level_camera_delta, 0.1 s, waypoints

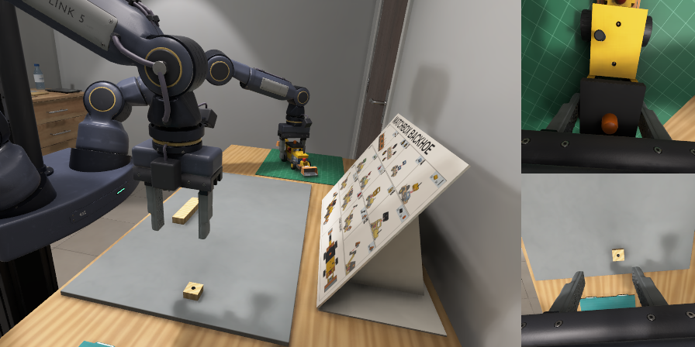R -102 239 406, 0 100 4, 98 1 -21, 62. L 141 342 1145, 0 100 0, -95 0 -31, 68. Base. Camera 369, 2 35 94, 100 -7 0

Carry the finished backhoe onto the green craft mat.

R500500499499499499500 L500501500500500500519 B500499500
